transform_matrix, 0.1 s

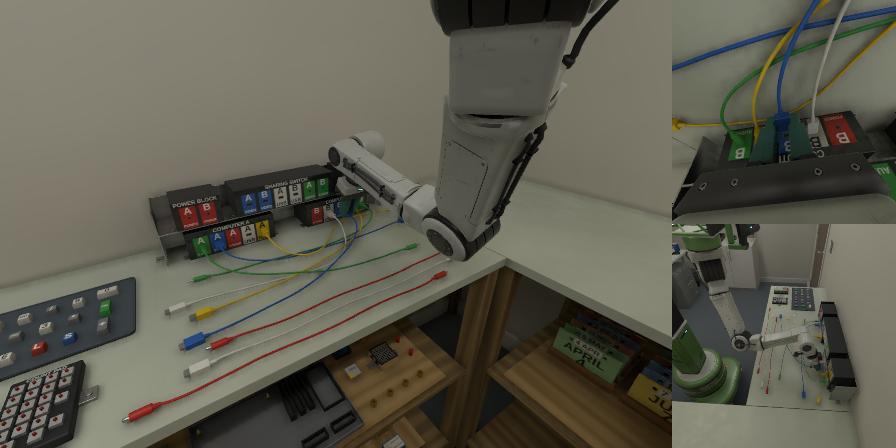R 879 -203 44, 41 0 -91, 0 100 0, 19. Base. Camera 167 245 419, 78 -44 -45, -51 -86 -3
matrix: -0.911 0.003 0.413 0.879 0.004 1.000 0.000 -0.203 -0.413 0.002 -0.911 0.044; gripper: 0.019
base: 0.000 0.000 0.000

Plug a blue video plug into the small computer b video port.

matrix: -0.909 0.007 0.416 0.885 0.007 1.000 -0.002 -0.203 -0.416 0.001 -0.909 0.042; gripper: 0.000
